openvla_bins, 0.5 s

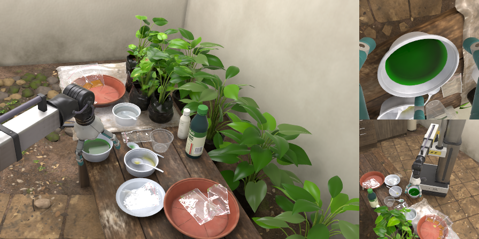R -289 90 1222, 1 62 79, 51 -68 52, 136, tips 0 -76 147, 66 38 146, -66 38 146. Camera 1551, 14 -80 -59

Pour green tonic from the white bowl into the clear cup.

130 126 131 127 127 126 216 128 132 128 122 124 128 134 124 128
